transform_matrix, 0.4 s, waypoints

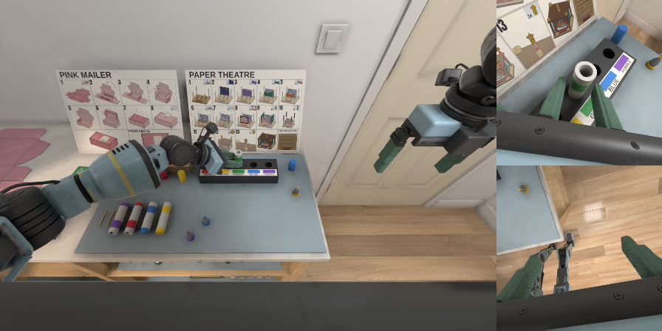R 390 -313 1096, 1 0 -100, 0 -100 0, 110. L 593 44 882, 38 -69 -62, -87 -49 1, 36. Base. Head 0 50. Camera 140 0 1395, 64 0 -77, 0 -100 0
right matrix: 1.000 0.000 0.006 0.390 0.000 -1.000 0.005 -0.313 0.006 -0.005 -1.000 1.096; gripper: 0.110
left matrix: 0.311 -0.870 0.384 0.593 -0.531 -0.494 -0.689 0.044 0.788 0.011 -0.615 0.882; gripper: 0.036
base: 0.000 0.000 0.000
head: 0.000 0.875

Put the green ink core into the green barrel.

left matrix: 0.606 -0.725 0.326 0.568 -0.579 -0.684 -0.444 0.153 0.545 0.080 -0.835 0.995; gripper: 0.027
